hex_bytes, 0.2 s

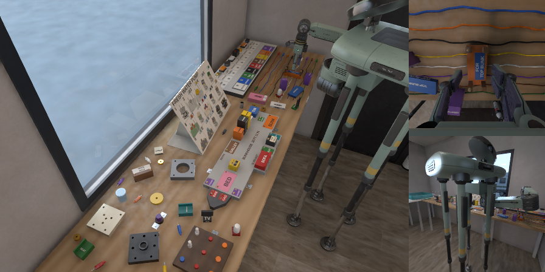R 570 936 1649, 0 100 0, 45 0 89, 61. Base. Camera 1814, 0 69 73, 100 0 0

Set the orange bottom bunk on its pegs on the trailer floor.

80580B95C8008008007DB800800800
